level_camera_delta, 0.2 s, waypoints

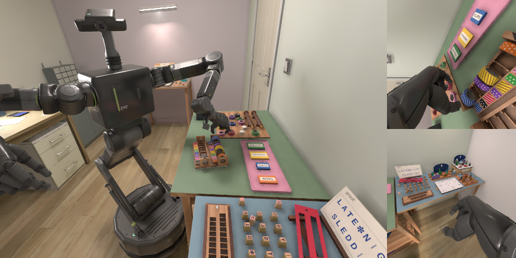R -359 263 300, 39 88 27, 57 0 -82, 21, tips 15 21 125, 15 71 125, 6 43 75, -10 40 66, -21 39 60. L 113 455 822, -5 89 46, -100 -5 0, 34, tips 15 -13 124, 15 -80 126, 6 -43 75, -10 -40 66, -21 -39 59. Base. Camera 547, -3 46 89, 100 6 0

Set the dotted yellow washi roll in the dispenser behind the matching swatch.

R500500499500500500499t500500500i500500500m500500500r500500500l500500500 L505502528480504502501t500500500i500500500m500500500r500500500l500500500 B500500500
